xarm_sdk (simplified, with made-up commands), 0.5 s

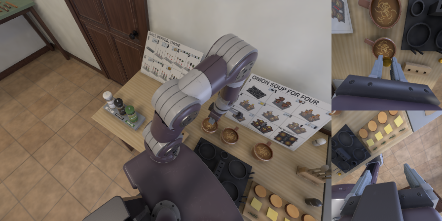R 239 -333 1173, 0 -1 -100, 0 -100 1, 94. L 388 187 999, 1 0 -100, -97 -24 -1, 25. Base. Head 55 60. Camera -17 52 1692, 28 41 -87, 82 -57 0
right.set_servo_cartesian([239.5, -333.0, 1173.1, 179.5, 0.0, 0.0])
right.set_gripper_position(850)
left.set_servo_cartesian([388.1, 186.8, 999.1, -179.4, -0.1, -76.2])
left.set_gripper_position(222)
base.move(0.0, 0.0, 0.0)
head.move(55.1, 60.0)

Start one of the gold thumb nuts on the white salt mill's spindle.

right.set_servo_cartesian([239.4, -331.6, 1173.6, 179.4, 0.0, 0.0])
left.set_servo_cartesian([388.0, 187.8, 998.5, -179.4, -0.1, -76.2])
left.set_gripper_position(105)
base.move(-121.2, 57.4, 13.1)
head.move(54.9, 59.9)
